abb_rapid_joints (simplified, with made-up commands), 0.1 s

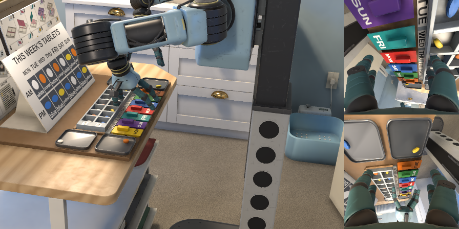R joints 54 75 -68 126 -81 71 45, 344 -188 890, -13 44 -89, -99 -2 14, 112, tips 18 -66 131, 19 66 131, -19 66 131, -19 -66 131. L joints 84 36 -110 117 -87 50 64, 312 8 833, -22 -39 -89, 97 -22 -14, 112, tips 19 66 131, 19 -66 131, -19 -66 131, -19 66 131. Torso joints 683. Base. Camera -85 1421 1492, 17 -88 -43, -98 -21 3
T_ROB_R: MoveAbsJ [54.3,75.3,-68.4,125.6,-80.6,70.7,44.8], v10, fine, tool0;
T_ROB_R: g_MoveTo 111.7;
T_ROB_R: Set_thumb [18.3,-66.4,131.2];
T_ROB_R: Set_index [18.6,66.0,131.0];
T_ROB_R: Set_middle [-18.6,66.0,131.3];
T_ROB_R: Set_ring [-18.6,-66.0,131.2];
T_ROB_L: MoveAbsJ [83.8,36.3,-110.4,117.2,-86.9,50.3,63.8], v10, fine, tool0;
T_ROB_L: g_MoveTo 111.7;
T_ROB_L: Set_thumb [18.5,66.4,131.0];
T_ROB_L: Set_index [18.6,-65.5,130.9];
T_ROB_L: Set_middle [-18.6,-66.0,131.0];
T_ROB_L: Set_ring [-18.6,66.1,131.0];
Set_torso [683.0];
Set_base [0.0,0.0,0.0];

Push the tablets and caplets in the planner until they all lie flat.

T_ROB_R: Set_thumb [18.5,-65.9,131.8];
T_ROB_R: Set_index [18.6,65.7,131.4];
T_ROB_L: MoveAbsJ [83.9,35.4,-111.4,119.5,-95.2,46.1,81.5], v100, fine, tool0;
T_ROB_L: Set_thumb [19.0,66.2,131.2];
T_ROB_L: Set_index [18.6,-65.8,130.8];
T_ROB_L: Set_middle [-18.6,-66.0,130.8];
T_ROB_L: Set_ring [-18.6,66.0,130.9];
Set_base [0.0,0.1,0.0];
